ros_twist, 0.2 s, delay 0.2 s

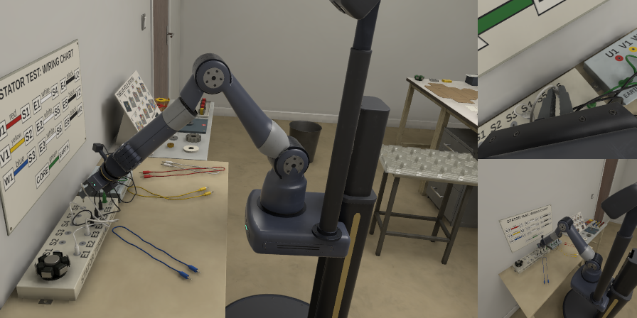R 687 43 100, 67 -22 -70, -31 -95 0, 10. Base. Camera 274 1225 794, -4 -91 -42, -100 2 7

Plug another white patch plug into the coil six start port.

twist: {linear: {x: -0.001, y: 0.001, z: -0.011}, angular: {x: 0.00, y: 0.00, z: 0.00}}
gripper: {position: 0.000}
cmd_vel: {linear: {x: 0.000, y: 0.000}, angular: {z: 0.00}}
